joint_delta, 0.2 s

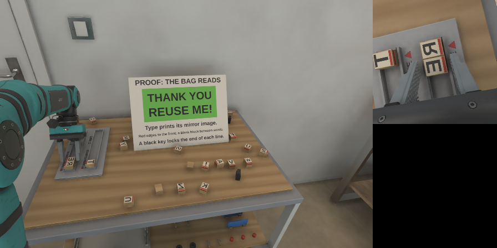R joints -10 18 96 2 97 4, 686 117 51, -52 -5 -86, -9 100 0, 43. Camera 47 -225 631, 82 -11 -56, -9 -99 5

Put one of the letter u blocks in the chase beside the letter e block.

R514476494525515549500
